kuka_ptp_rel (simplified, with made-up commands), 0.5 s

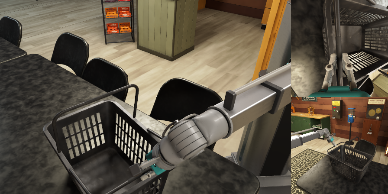R joints 57 169 169 -30 -73 -1, 442 -785 1019, -24 -50 -83, -72 -49 50, 10. Torso joints 675. Camera 900 -800 1578, -83 4 -56, 5 100 0

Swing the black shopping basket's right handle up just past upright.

PTP_REL {A1 -2.18, A2 0.6, A3 0.6, A4 -20.51, A5 -1.60, A6 1.53}
GRIP(24.3)
